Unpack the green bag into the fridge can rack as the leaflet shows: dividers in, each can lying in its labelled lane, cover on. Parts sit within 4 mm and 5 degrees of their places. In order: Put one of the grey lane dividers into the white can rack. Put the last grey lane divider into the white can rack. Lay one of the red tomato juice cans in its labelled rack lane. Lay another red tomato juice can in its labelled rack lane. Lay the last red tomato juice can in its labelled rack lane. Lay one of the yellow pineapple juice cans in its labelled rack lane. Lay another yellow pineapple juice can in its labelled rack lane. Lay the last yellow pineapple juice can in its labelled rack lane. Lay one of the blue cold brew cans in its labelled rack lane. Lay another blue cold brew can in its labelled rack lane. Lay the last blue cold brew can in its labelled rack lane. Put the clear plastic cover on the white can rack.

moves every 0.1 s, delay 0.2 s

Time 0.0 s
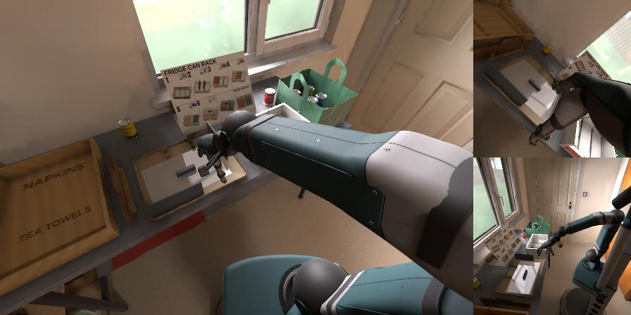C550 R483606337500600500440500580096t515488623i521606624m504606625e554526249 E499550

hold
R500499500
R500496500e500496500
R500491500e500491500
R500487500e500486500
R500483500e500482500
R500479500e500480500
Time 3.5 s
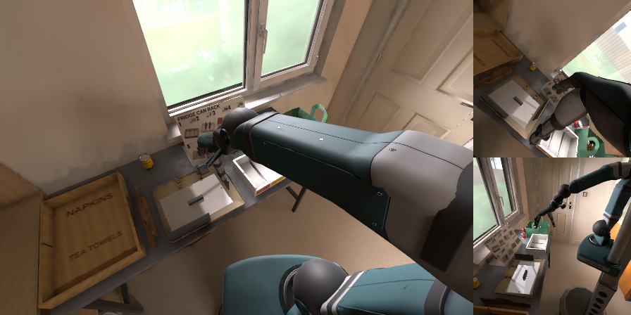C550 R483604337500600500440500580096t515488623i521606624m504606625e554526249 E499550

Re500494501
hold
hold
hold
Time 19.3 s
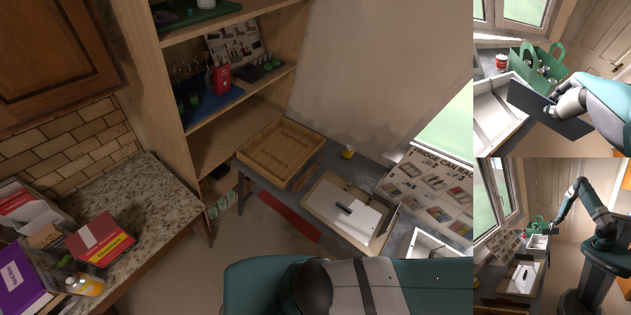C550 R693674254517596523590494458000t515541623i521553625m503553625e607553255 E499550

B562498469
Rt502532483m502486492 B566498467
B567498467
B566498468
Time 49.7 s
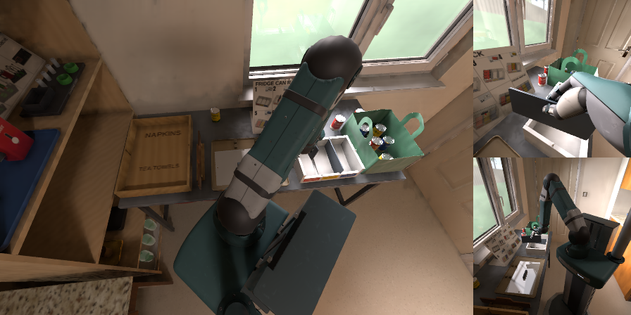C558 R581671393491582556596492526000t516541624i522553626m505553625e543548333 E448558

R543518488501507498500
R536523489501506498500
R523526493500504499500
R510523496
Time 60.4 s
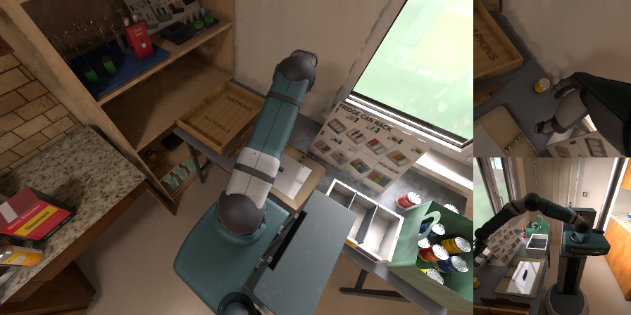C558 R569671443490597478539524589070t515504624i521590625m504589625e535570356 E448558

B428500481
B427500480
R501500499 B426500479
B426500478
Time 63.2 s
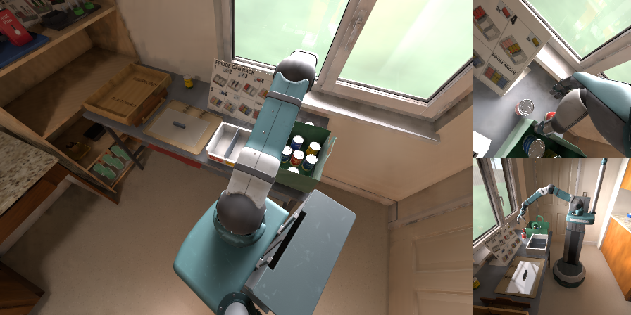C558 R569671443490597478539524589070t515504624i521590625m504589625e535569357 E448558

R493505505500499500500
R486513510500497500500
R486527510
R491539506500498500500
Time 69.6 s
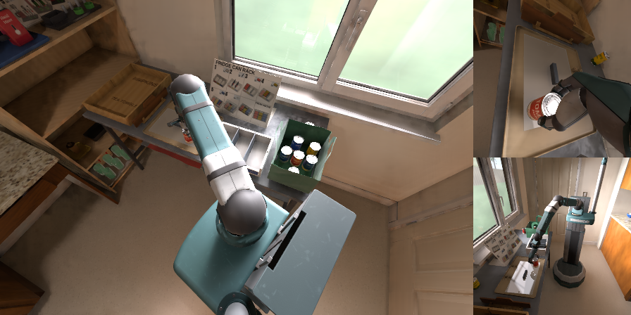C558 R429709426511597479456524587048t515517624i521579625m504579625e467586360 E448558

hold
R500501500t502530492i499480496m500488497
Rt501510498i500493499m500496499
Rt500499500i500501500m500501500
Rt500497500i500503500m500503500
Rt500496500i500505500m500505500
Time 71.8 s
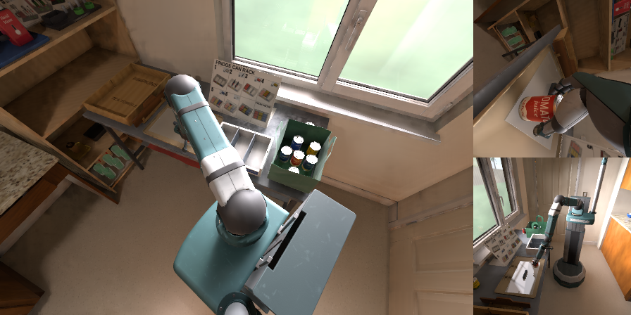C558 R429711425520586548412494547076t515501624i521592625m504592625e464585359 E448558

R501510498523487490500t501504500i500497500
R502510498523488490500t501512500i500493500m500496500
R502509498520490490500t500510500i500489500m500489500
R501508499516493492500t500511500i500488500m500488500
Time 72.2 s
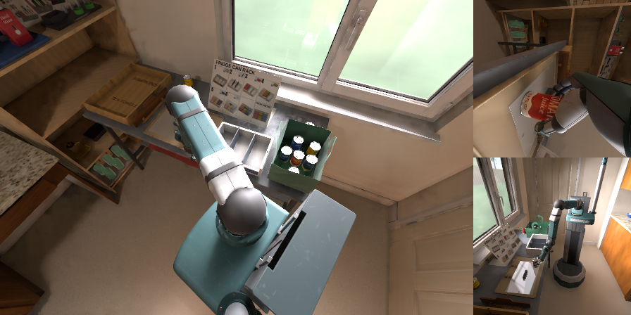C558 R430714425517562577403495525065t515507624i521586625m504587625e461593360 E448558

R501505500510496496500t500503500i500499500m500489500
Rt501513498i500493499m501500499
Rt503528494i500484497m501496498
Rt504539488i499475494m501491497
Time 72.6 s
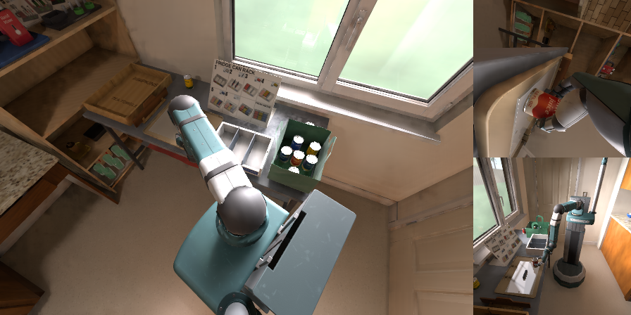C558 R430716425514543589401500516050t515514625i521579625m503578626e460603360 E448558

R500499500t504537489m500489497
R499491500t505539488i499472493m500486497
R501481500499501501500
R509473499494505507500
R518470498489510513500
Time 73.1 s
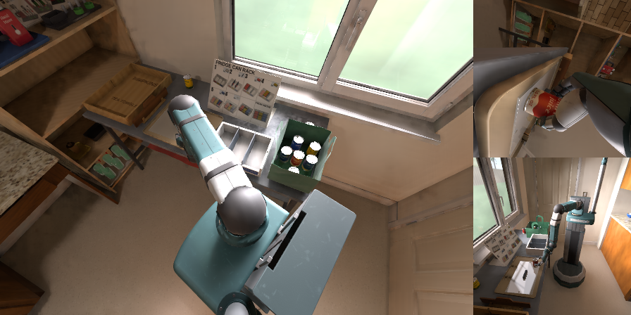C558 R430715425514544589401500516047t515517624i521579625m504579625e460602360 E448558

R523470498486513517500
R525472497486515518500t503538488i499474493m501488497
R526474497486516518500
R527475496486516518500t503536489i499475494m500489497
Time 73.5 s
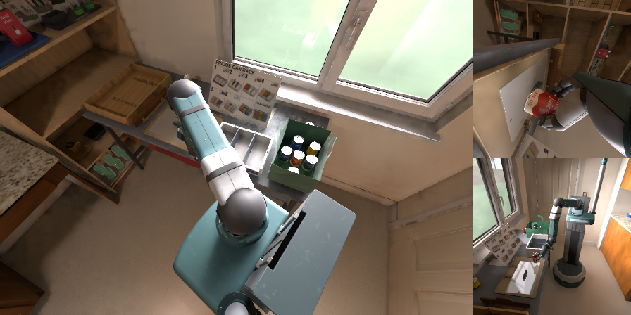C558 R436704424517558580405487529047t516516624i521578625m504578625e464587360 E448558

R528477496486517518500
R528479495486517518500
R529483493486517516500
R531486492485518515500
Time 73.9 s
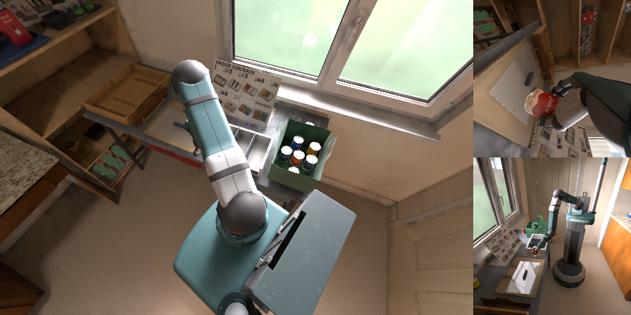C558 R447694421515578561420472554047t516516624i521578625m504578625e472572358 E448558

R531490490485519515500
R530493489486519515500
R529495488486519514500
R528496488487519514500t502536489
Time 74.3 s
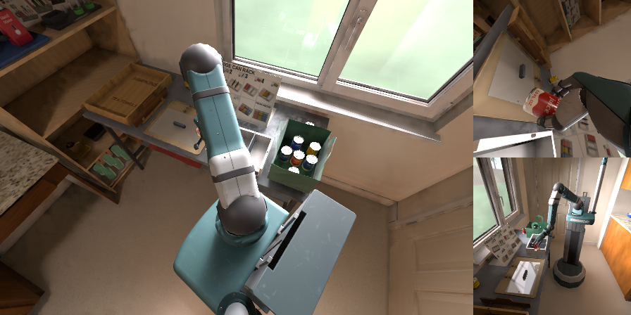C558 R459688417508592539445471579047t516516624i521578625m503578625e481562355 E448558

R526498488488520514500
R523499488488520514500
R519500489488520514500
R516500491487521514500
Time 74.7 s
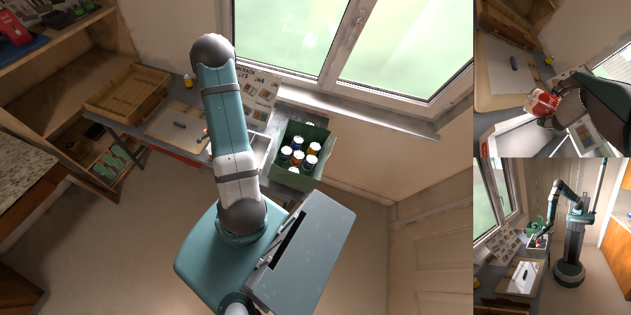C558 R470687411496598519476480595047t516516624i521578625m503578625e488556353 E448558

R513501494487521513500
R510501497487520512500
R508501498486520512500
R506502499486520511500
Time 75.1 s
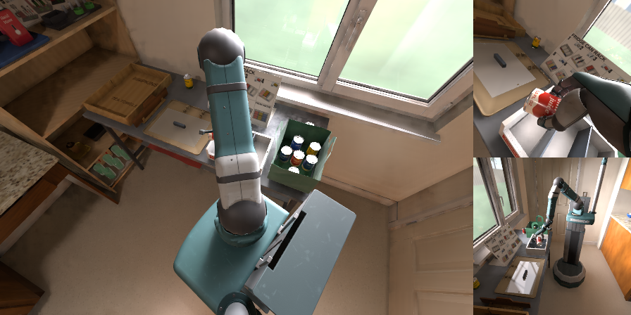C558 R476688406479598504509498600047t515516624i521578625m503578625e492553352 E448558

R504509500489515507500
R503515500493509504500
R502511500497504502500
hold
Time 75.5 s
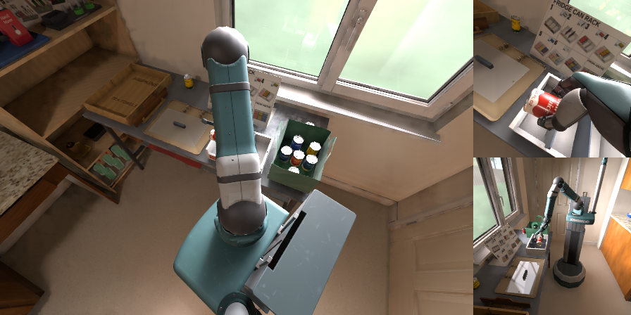C558 R477690405464593494535520592047t515516624i521578625m503578625e494553352 E448558

R501500500
R501500500500500500500
hold
R501504500502500500500
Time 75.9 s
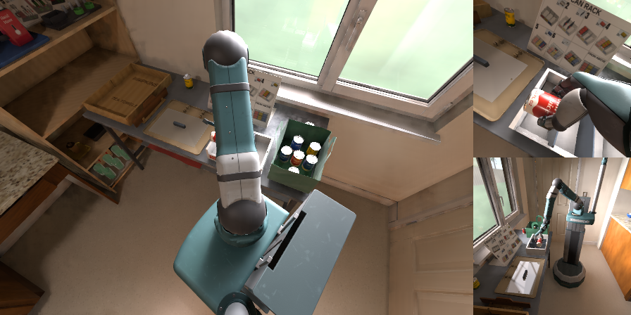C558 R478693405463592493538523590047t515516624i521578625m503578625e494555354 E448558

R502508500504499500500
R502510501
R500510501
R498509501
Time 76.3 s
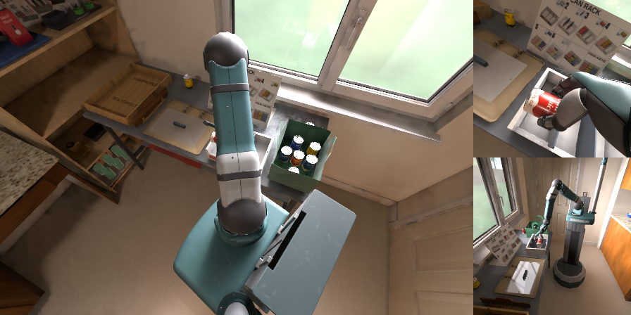C558 R478695405463593495538520590047t515516624i521578625m503578625e494557355 E448558

R497508501
R498509500502500500500
R500510500504500500500
R501508499
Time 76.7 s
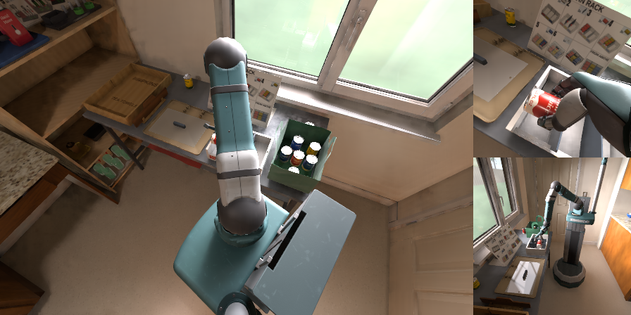C558 R478699406463593495537520591047t515516624i521578625m503578625e493561357 E448558

hold
hold
R500499500
R500500500501500500500
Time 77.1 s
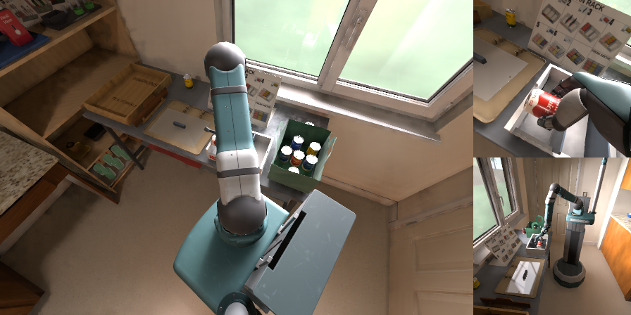C558 R478702406462593498537517591047t515516624i521578625m503578625e493564359 E448558

R501508499507500501500
R502516497513499501500
R502522496515499501500
R502525497514500501500
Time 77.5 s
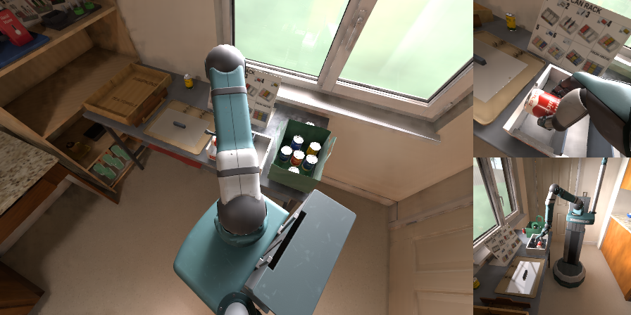C558 R478705406461592505537511592047t515516624i521578625m503578625e493566361 E448558

R501524498509500501500
R500521498t502527493i500481496m501492498
R500512499t500509499i500494500m500497500
R500504500t500499500i500501500m500501500
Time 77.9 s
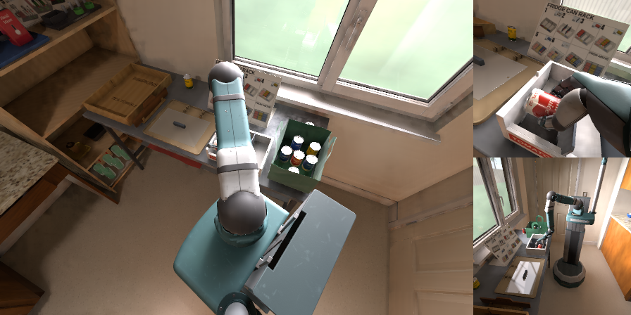C558 R479715405460590519536496593047t515516624i521578625m503578625e492581367 E448558

Rt500497500i500503500m500503500
Rt500496500i500505500m500505500
Rt501491500i500509500m500509500
Rt501494500i500506500m500505500
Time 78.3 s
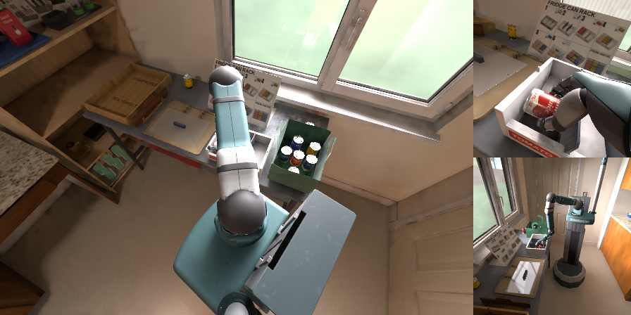C558 R478717405460590519536496593053t515513624i521580625m504580625e492584368 E448558

Rt500497500i500501500m500501500
R500498500t500501500
R500490500
R500480500t500502500
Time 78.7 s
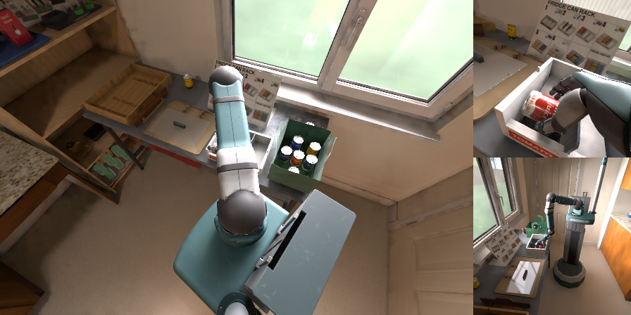C558 R478717405460590519536496593065t515507624i521586625m504586625e492584368 E448558

R500467499
R502457500t500496500i500504500m501504500
R509456505499500498500t500496500
R518461511498500495500
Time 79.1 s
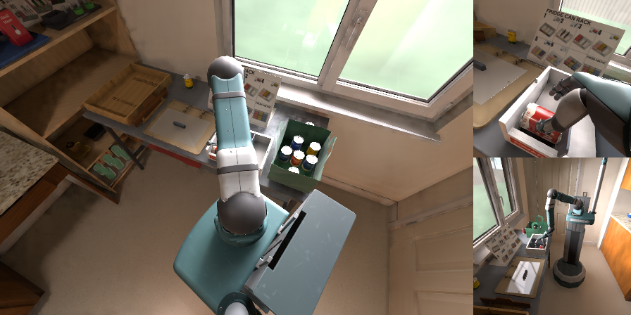C558 R479706405460590519536496593062t515508624i521585626m504585625e493576365 E448558

R529470518496500493500
R539476524496500491500
R545479527496499490500
R547481526495499490500
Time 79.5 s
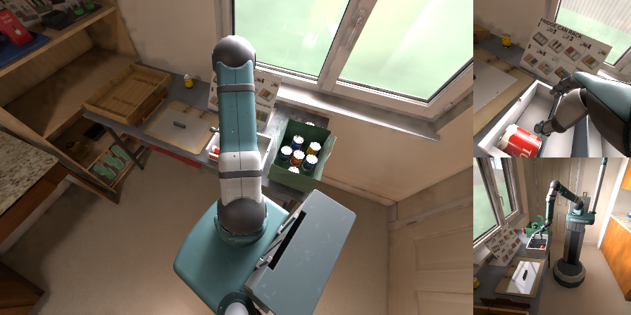C558 R488691411467593516536496593069t515505624i521589626m504589625e498559357 E448558

R549482525495499491500
R550484524496499491500
R552487522496499492500
R553490521496500492500
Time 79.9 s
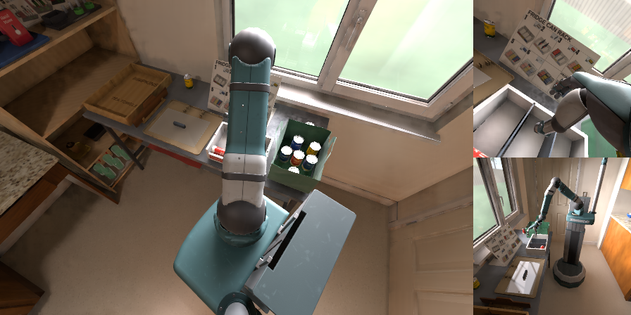C558 R508683422481598509534498594070t515505624i521589626m504589625e508553353 E448558

R554492519497500493500
R554494517497500493500
R555494515497500493500
R555493514497500493500
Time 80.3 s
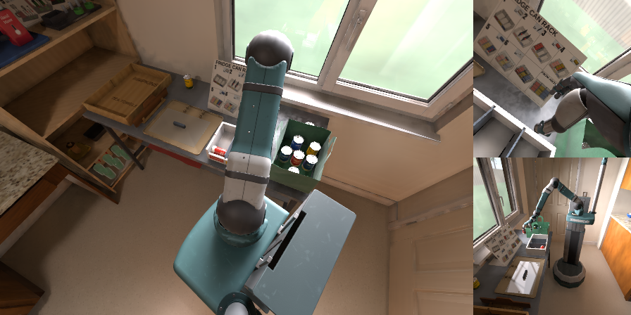C558 R531679431491600504533499594070t515505624i521589626m504589625e517554352 E448558

R555491513498499493500
R555488511498499493500
R555486509497498493500
R554486507497497493500
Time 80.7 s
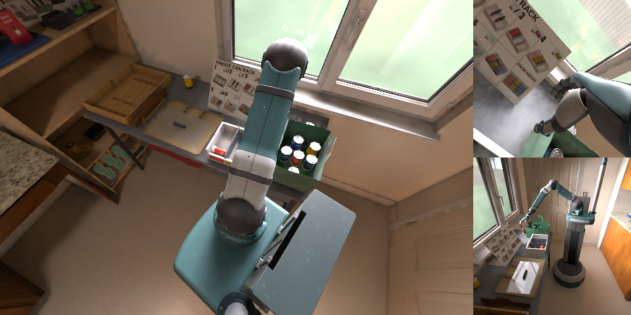C558 R554676438501600500532500595070t515505624i521589626m504589625e526558353 E448558

R555491506498497493500
R556496504498498492500
R555505502498498492500
R554512501499498492500
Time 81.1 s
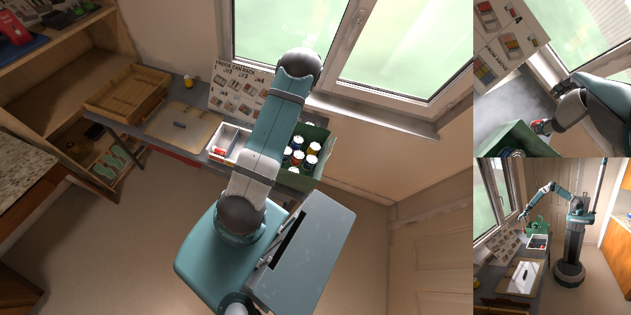C558 R577671441512599496529501596070t515505624i521589626m504589625e535563352 E448558

R547522501499498493500
R537533500499499495500
R521544499500499497500
R507549497
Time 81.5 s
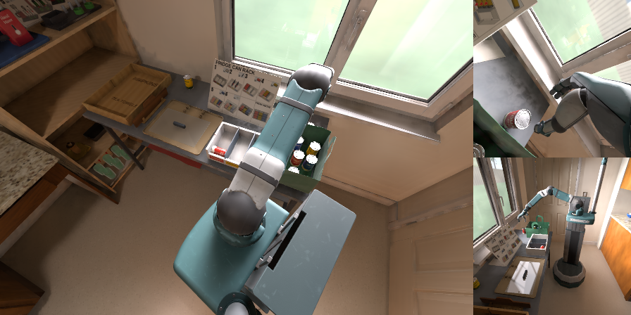C558 R599678442521597493526501597070t515505624i521589626m504589625e544574354 E448558

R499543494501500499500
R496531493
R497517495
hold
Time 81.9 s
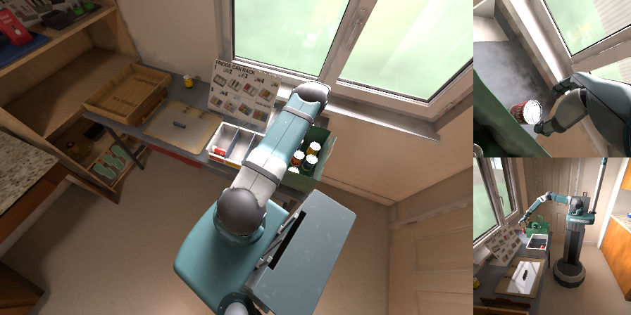C558 R602696441523597494526500597070t515505624i521589626m504589625e549589357 E448558

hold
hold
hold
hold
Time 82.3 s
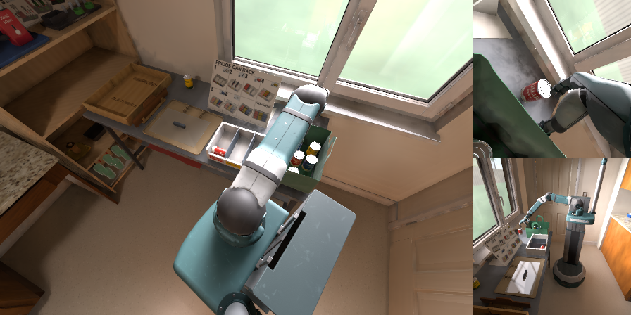C558 R602699440524597494526500597070t515505624i521589626m504589625e549591357 E448558

R501496505503505504500
R503492511506512508500
R504489516509517511500
R504488519511520514500
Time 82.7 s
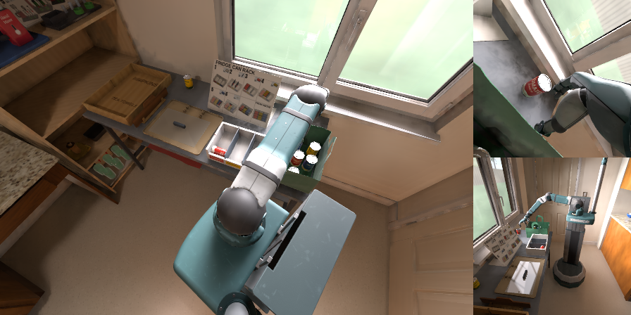C558 R602698441520598495531498595070t515505624i521589626m504589625e549591357 E448558

R504492519511522515500
R503498517511523516500
R502506513511523516500
R501510511512522515500
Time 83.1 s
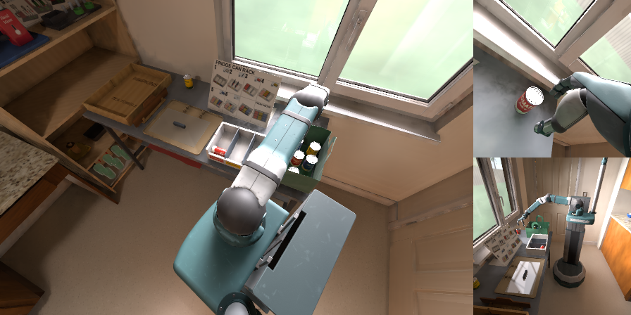C558 R603694450499600507559495580070t515505624i521589626m504589625e549595358 E448558

R500511508511519512500
R500509506508514509500
R500505503505508505500
R500502501
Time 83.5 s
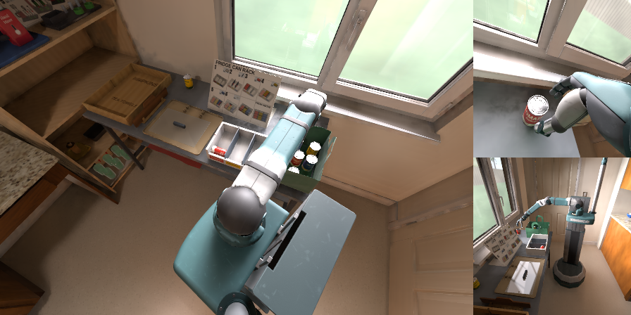C558 R602698455483595525581499558070t515505624i521589626m504589625e549602358 E448558

hold
hold
R502497505503503501500
R504495509507507503500
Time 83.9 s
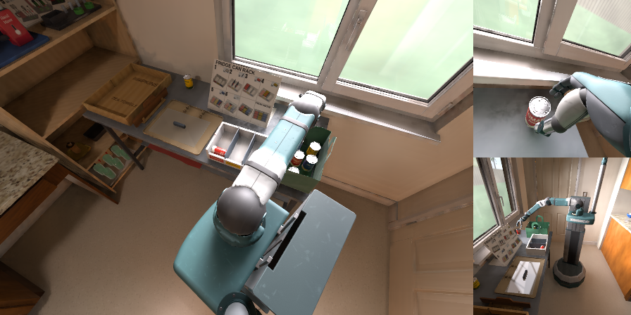C558 R602699455481594529584500555070t515505624i521589626m504589625e550604359 E448558

R501499510508508504500
R497504510507507505500
R497504506505505503500
R499502502
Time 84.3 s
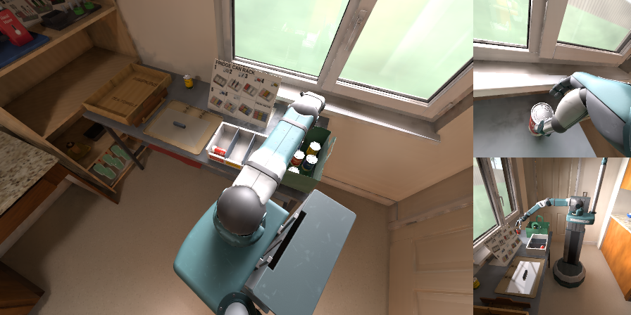C558 R603698459480590539588500547070t515505624i521589626m504589625e549606359 E448558

hold
hold
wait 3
R499500500
hold
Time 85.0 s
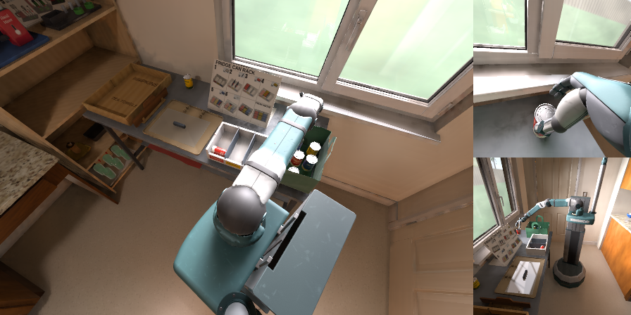C558 R602699461479588542590500544070t515505624i521589626m504589625e549608359 E448558

hold
hold
R500507500t500501500i500499500m500499500
R500514500i500501500m499500500
R500519500t500508500i500496500m500497500
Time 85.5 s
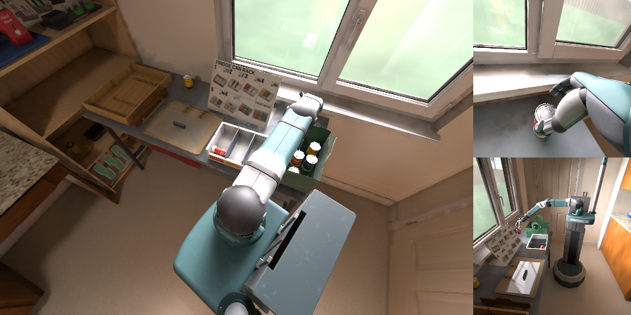C558 R602699461479588542590500544070t515505624i521589626m504589625e549608359 E448558

R500520499t500504500i500496500m500495500
R500519499t500511500i500489500m500488500
R500516500t500511500i500489500m500488500
R500509500t500511500i500489500m500489500
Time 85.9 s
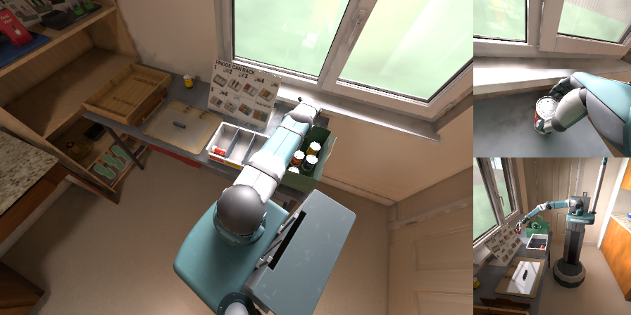C558 R602707460479588542590500544061t515510625i521585626m504585625e549615359 E448558

R500503500t500509499i500495499m500498499
Rt501524495i499487498m500494498
Rt503538488i499478494m500489496
R500500500t503536489
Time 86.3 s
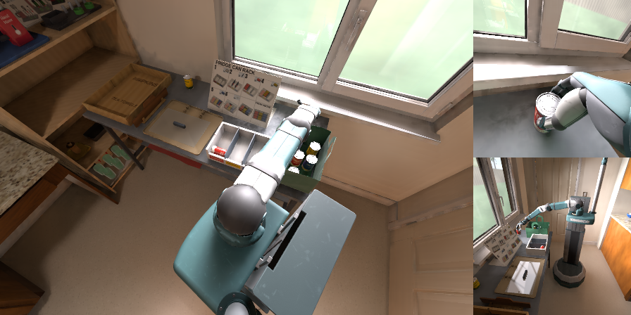C558 R602710461479588542590500544049t516515625i521578626m504578626e548621358 E448558

R500491499t503538487i499473493m501484496
R496480499499500500500
R482470497498497500500
R466468493497495500500
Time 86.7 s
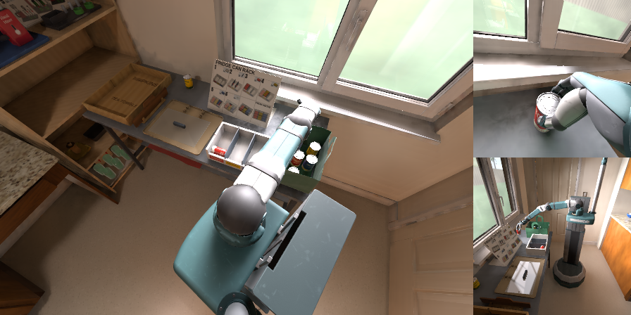C558 R602708460479588542590500544046t516517624i521578625m504578625e548619358 E448558

R456469491496494501500t502537488i500475494
R452471491495493501500t502535489i500476494m500485496
R450472491495492501500t502534490i500477495m500486497
R449473491496492501500t502533491i499478495
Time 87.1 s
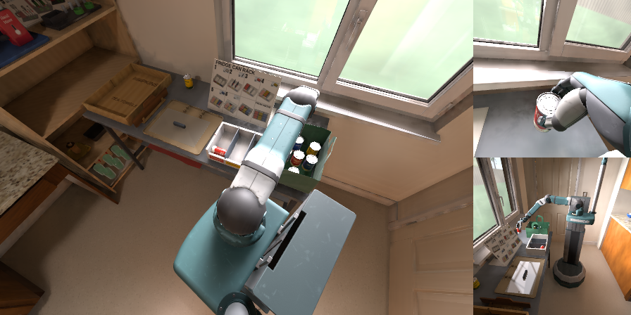C558 R587696457476590537586502551046t515517624i521578625m504578625e545596360 E448558

R448475491496492501500t502532491
R446477491496491501500t502531492i499479496m501487497
R445479491496491501500t502530492
R444482491497491500500i499480496
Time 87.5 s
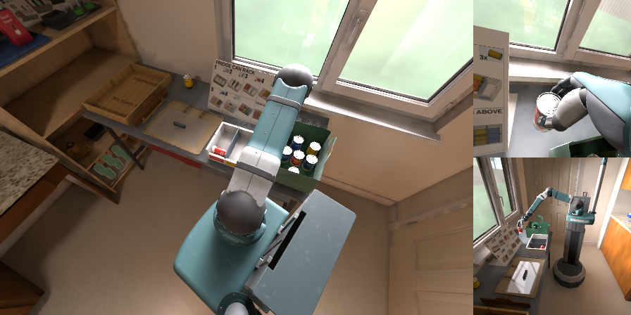C558 R566685452472592529580506560046t515517624i522578625m504578625e536577359 E448558

R443486491498491500500
R442490491499491500500
R442493491499491501500
R442495491500491501500
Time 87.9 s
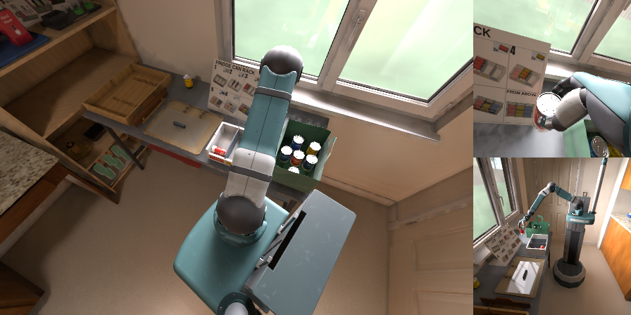C558 R543678447469592522571508570047t515517624i522578625m504578625e526564357 E448558

R441496491501491501500
R441497491501491501500
R441497491501490501500
R442498491501490501500
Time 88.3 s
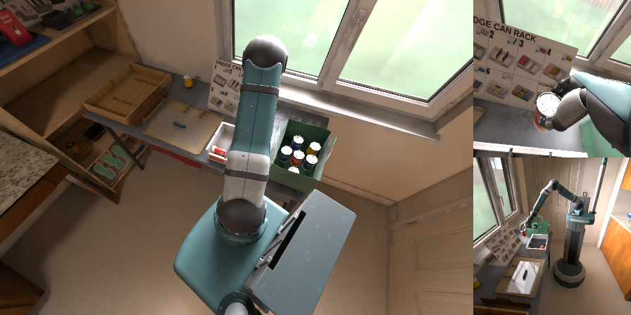C558 R519677442465592518561507579047t515517624i521578625m504578625e515558355 E448558

R442498492501490501500
R442499492502490501500
R442502491502491501500
R442506491502491502500t503530492
